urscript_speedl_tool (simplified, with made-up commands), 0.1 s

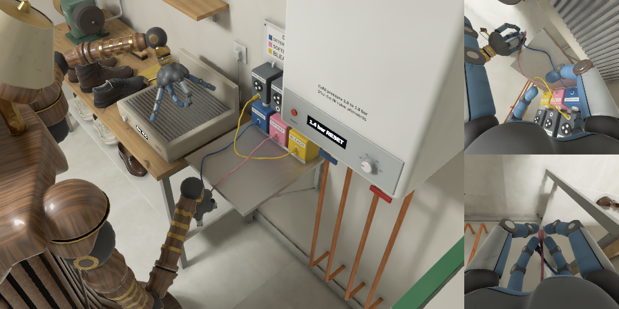R -190 1372 1079, -2 92 38, -9 -39 92, 24, tips 0 -22 177, 21 0 177, 0 21 177, -21 0 177. L -231 1053 1352, 31 86 -39, -54 50 67, 29, tips 0 24 163, 144 0 160, 0 -24 163, -146 0 158. Base. Camera 2115, -3 70 71, 100 4 0

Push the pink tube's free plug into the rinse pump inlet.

right: speedl(in_tool([-0.034, 0.036, 0.037, 0.00, 0.00, 0.00]), a=5)
right: rq_move(234)
right: set_thumb([0.000, -0.145, 0.085])
right: set_index([0.217, 0.000, 0.117])
right: set_middle([0.000, 0.219, 0.121])
right: set_ring([-0.206, 0.000, 0.118])
left: speedl(in_tool([0.000, 0.000, 0.000, 0.00, 0.00, 0.00]), a=5)
left: rq_move(218)
left: set_thumb([0.000, 0.000, 0.000])
left: set_index([0.000, 0.000, 0.000])
left: set_middle([0.000, 0.000, 0.000])
left: set_ring([0.000, 0.000, 0.000])
set_base([0.000, 0.000, 0.00])
